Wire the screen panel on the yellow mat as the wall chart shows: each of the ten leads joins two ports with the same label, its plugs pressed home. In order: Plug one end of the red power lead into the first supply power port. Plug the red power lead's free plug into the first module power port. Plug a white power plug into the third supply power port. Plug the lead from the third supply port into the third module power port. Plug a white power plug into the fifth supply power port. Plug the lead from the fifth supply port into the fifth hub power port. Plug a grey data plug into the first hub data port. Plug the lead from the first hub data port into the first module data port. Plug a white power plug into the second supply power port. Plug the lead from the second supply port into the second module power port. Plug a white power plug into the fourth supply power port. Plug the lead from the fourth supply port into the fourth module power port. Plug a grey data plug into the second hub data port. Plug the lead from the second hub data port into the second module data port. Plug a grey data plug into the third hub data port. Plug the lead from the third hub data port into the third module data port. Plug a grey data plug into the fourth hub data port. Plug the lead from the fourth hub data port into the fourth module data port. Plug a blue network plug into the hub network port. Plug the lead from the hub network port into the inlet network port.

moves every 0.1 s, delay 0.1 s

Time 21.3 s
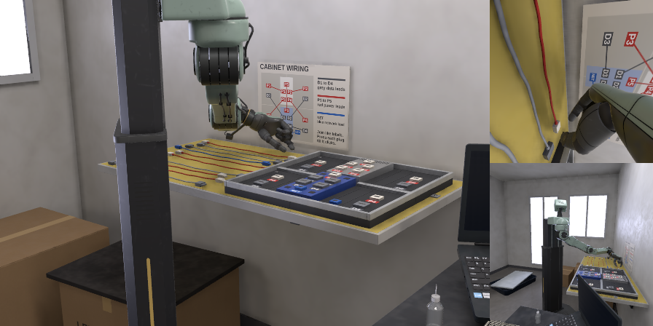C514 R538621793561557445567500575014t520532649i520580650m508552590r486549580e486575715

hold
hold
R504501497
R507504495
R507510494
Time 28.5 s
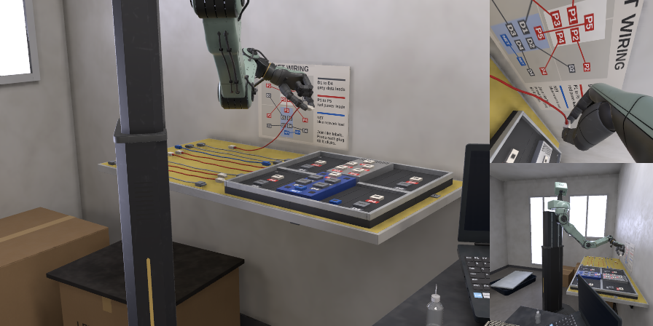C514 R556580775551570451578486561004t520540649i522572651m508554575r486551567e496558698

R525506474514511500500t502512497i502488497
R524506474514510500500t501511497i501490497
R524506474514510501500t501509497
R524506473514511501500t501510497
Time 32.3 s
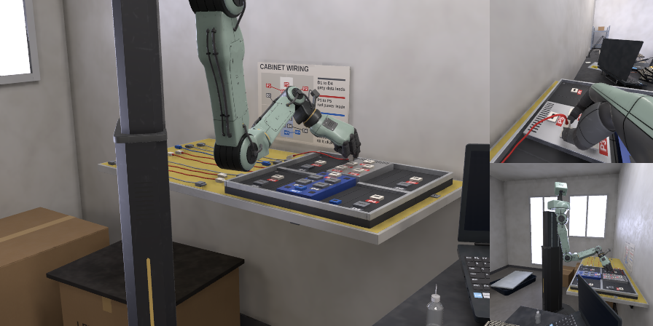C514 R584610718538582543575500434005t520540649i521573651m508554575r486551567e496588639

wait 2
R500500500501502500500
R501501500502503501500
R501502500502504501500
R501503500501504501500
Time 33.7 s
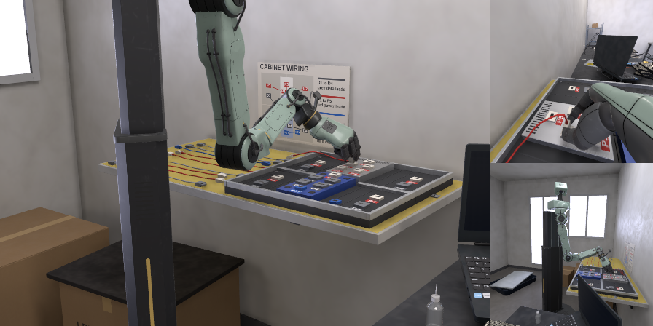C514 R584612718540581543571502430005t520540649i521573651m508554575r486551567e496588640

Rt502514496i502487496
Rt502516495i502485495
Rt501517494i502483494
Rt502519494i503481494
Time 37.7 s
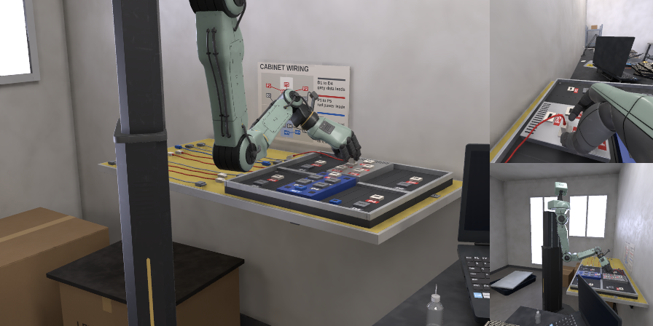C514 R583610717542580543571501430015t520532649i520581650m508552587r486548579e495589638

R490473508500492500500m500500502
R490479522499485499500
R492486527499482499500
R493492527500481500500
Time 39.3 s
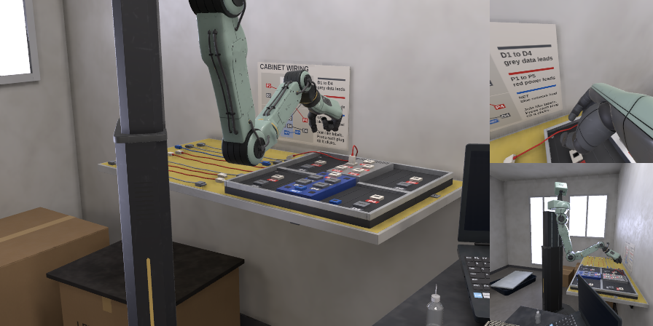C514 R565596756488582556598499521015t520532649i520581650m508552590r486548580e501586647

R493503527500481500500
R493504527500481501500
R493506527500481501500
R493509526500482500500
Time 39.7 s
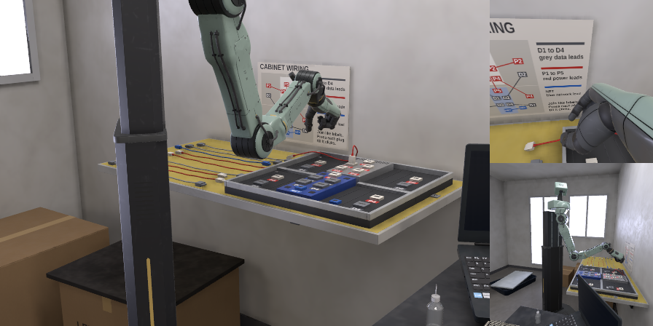C514 R562597766475583550589500545015t520532649i520581650m508552590r486548580e507583655

R493516522500483500500
R493522517499485500500
R494522511500491500500
R496519506501496501500
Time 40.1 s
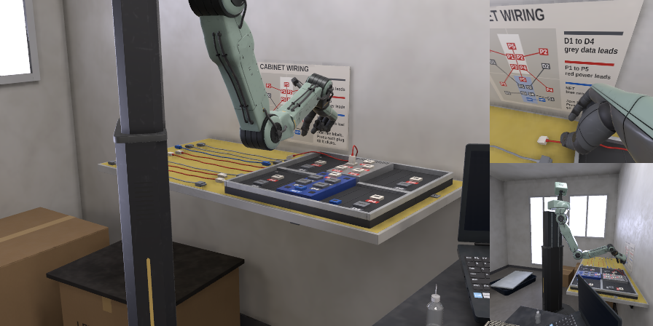C514 R558603777462583541573500568015t520532649i520581650m508552590r486548580e513579662

R498513502
R499506500500500500500
hold
hold
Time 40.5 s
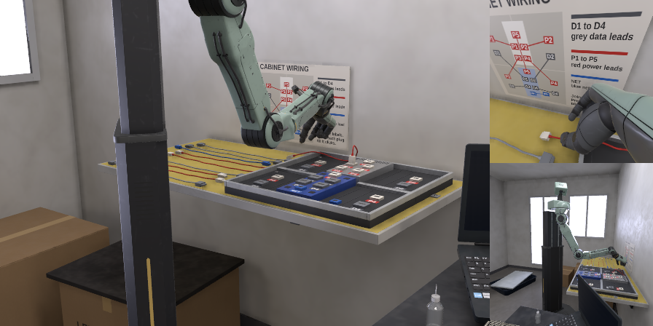C514 R556609779459583538569500573015t520532649i520581650m508552590r486548580e514579663

hold
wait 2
R496504504499500499500
R490509509497500497500
R482514516494501494500
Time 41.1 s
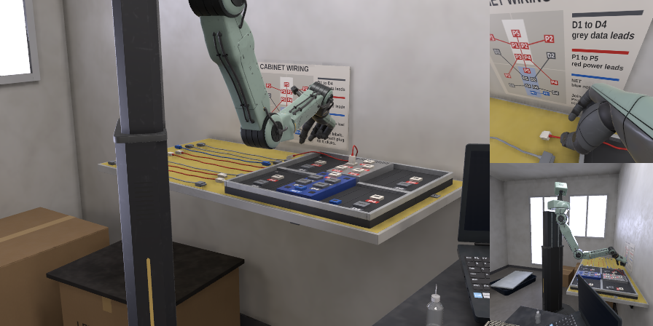C514 R555610780460583538569500573015t520532649i520581650m508552590r486548580e513579663

R476519521492501492500
R476523522492501491500
R480524518493501492500
R488520510
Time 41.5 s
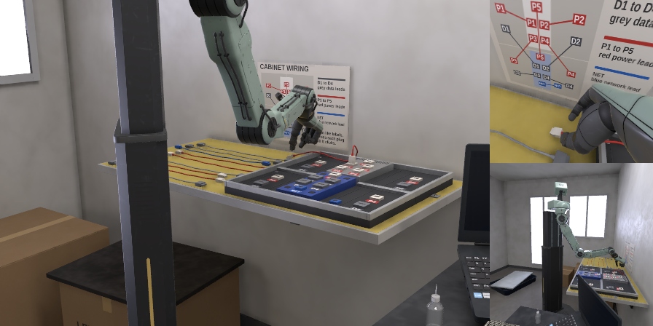C514 R547619788469591529570501572015t520532649i520581650m508552590r486548580e509577669

R496515503499500498500
R500510500
R500507500
R500504500
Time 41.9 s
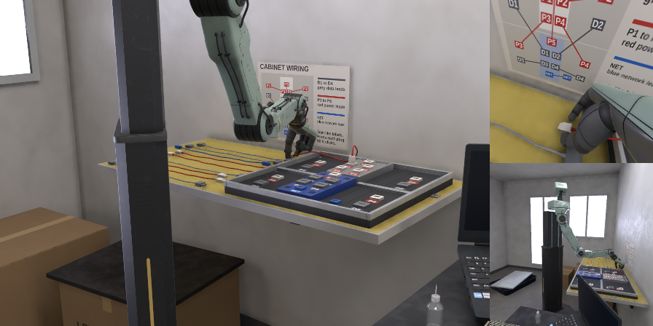C514 R544626790473593526570500572015t520532649i520581650m508552590r486548580e507576672

hold
hold
Rt500504500i501496500
Rt500506500i501494500
hold
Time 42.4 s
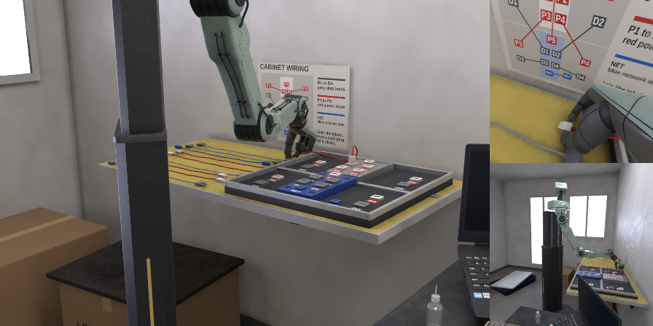C514 R544627790473593526570500572015t520532649i520580650m508552590r486548580e507576672

Rt499506500i500494500
Rt499506500i500494500
Rt499507499i500494500
Rt499504498i500498499
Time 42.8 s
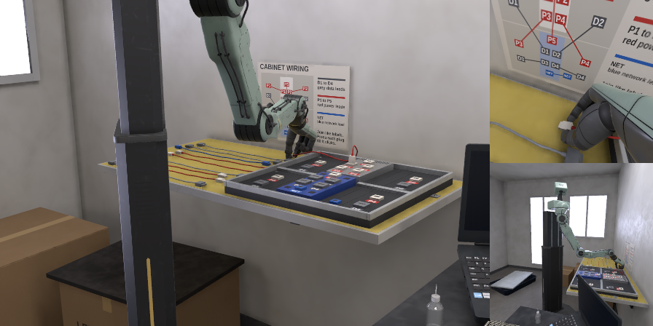C514 R544627790473593526570500572007t520536650i521573651m508552590r486548580e507576672

Rt500510497i501492497m500500498r500500498
Rt501517495i503485495m500499496r500500496
Rt501521494i503482494
R500498500m500500496r500500496
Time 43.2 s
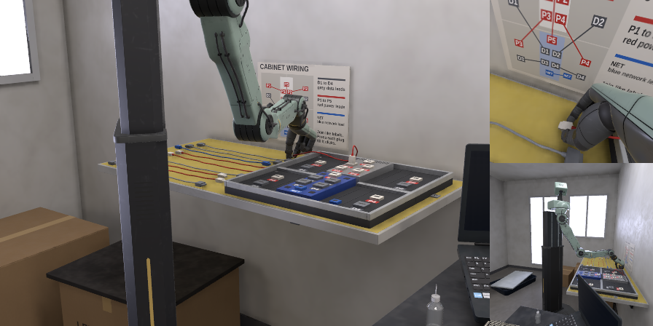C514 R544627790473593526570500572004t520538649i521571650m508552588r486548578e507576672

R500492500m500500496r500500497
R501484499500499499500t502516495i503485495m500500496r500500497
R501477496500497497500t502511497i502490497m500500496r500501497
R502477493500493494500t502509497i501492497m500500496r500501497
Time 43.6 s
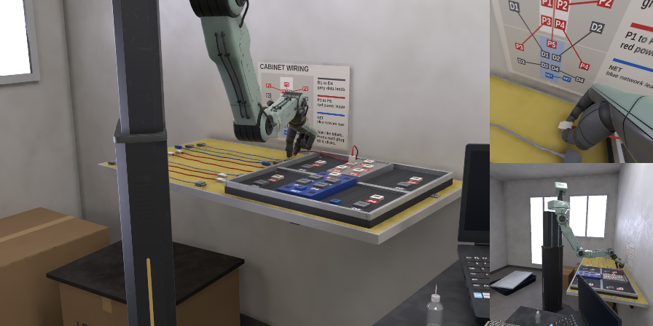C514 R544624790474593526569500572003t519539649i522571650m508552583r487548573e507576671

R503483491500489491500t502510497i501490497m500500496r500501497
R504488489500487488500t502512497i501488496m500500497r500501497
R505491487500486487500t502514497i502487496m500501497
R504493486500486488500t502512497i502488496r500501498
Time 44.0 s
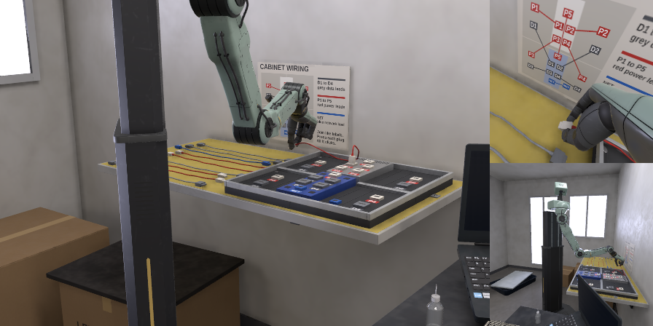C514 R545616786483596523557491581004t520539649i522572650m508552578r486550569e507578668

R504494486500486488500t501510497i501490497m500502498r500502499
R504495486500486488500t502509497i501491497
R505495487500486488500
R505496486500486488500
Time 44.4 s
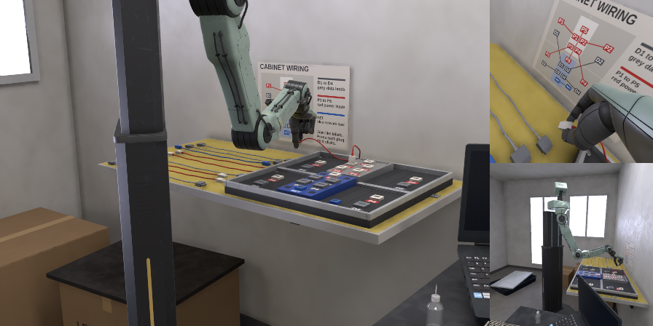C514 R548613781496598521539482591005t520539649i521572650m508554576r486551568e506580663

R505495486500486487500
R504496485500487487500t501510497i501490497
R504496485500487488500t501509498i501491498
R504497485500486488500
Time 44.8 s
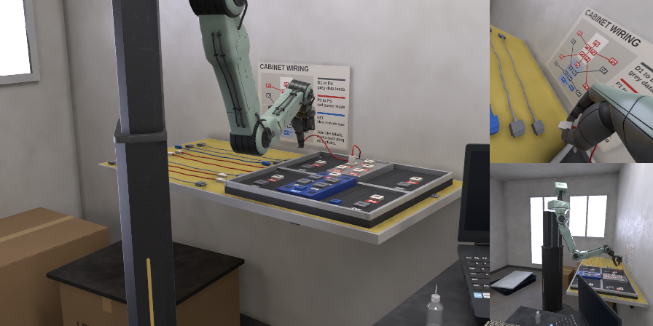C514 R551611773513597522511476597005t520539649i521572650m508554575r486552568e505583657

R505497486500486488500
R506498485500486488500
R505498485500486487500
R505498484500487487500t501510498i502490497
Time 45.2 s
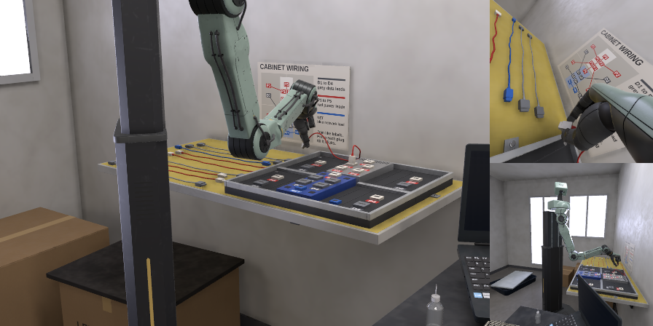C514 R553609767526593527486476596005t520539649i521572651m508554575r486552568e504584652

R504498484500487488500t501509498
R505498485500486488500t501510498
R506498485500486487500t501510497
R506500484499486487500t501512497i501488496
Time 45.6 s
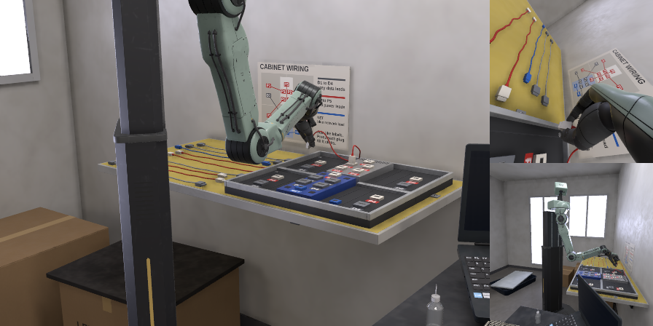C514 R556608761537586534462481590005t520539649i522572651m508554575r486552568e503586647

R506499485500486488500t501510497i501490497
R506500484500487488500
R507502484500487487500t501509498i501491497
R508505486499487488500
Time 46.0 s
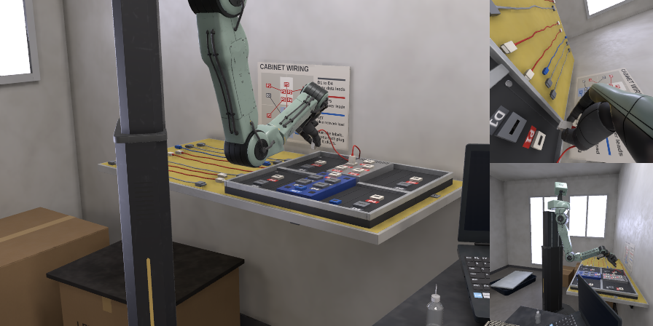C514 R559607754545578543441490580005t520539649i521572650m508554575r486552568e502587643

R508509487499488490500
R507514491500491492500
R505517497500496496500
R503514501
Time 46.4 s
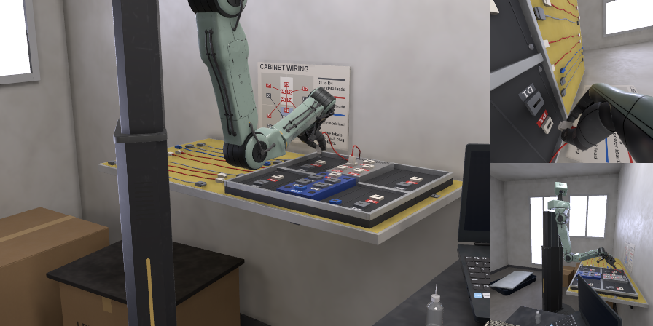C514 R562611749549570552427501568005t520538649i521572650m508554575r486552568e502587640

R501507502
R500503501
hold
hold
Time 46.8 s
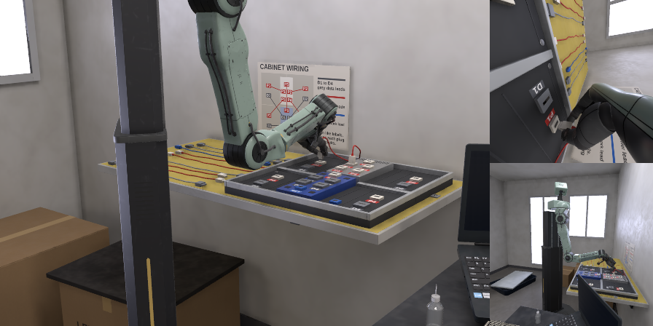C514 R563615749549570552426502567005t520538649i521572650m508554575r486552568e502587640

hold
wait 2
R500502499502500501500
R500504499505500503500
R500504499
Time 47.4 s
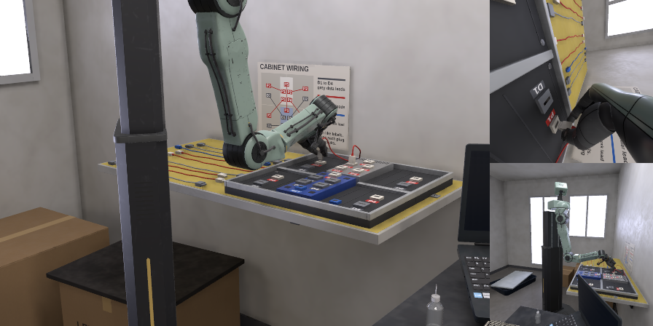C514 R563615749548569553426499568005t520538649i521572650m508554575r486552568e502588640

R500502499
R500502500500501500500
R500503500
R500503500501501501500
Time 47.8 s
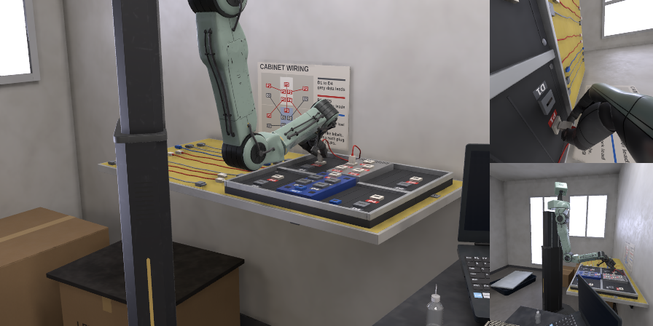C514 R563617749548569554427497568005t520538649i521572650m508554575r486552568e501588639

R501503500502501502500
hold
Rt502511497i502489497
Rt502513496i502487496
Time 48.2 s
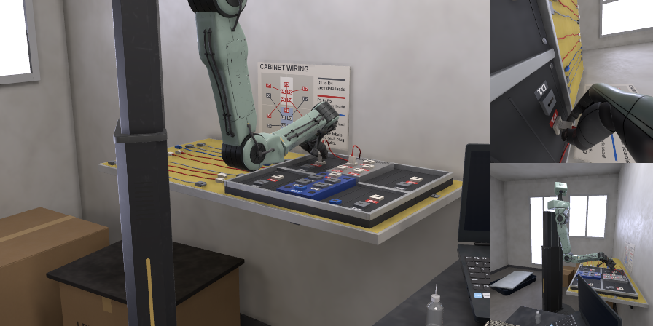C514 R563617749547569555428494569005t520538649i521572650m508554575r486552568e501588639

Rt502515495i502486495
Rt503516495i503484494
Rt503518495i503482494
Ri503481493
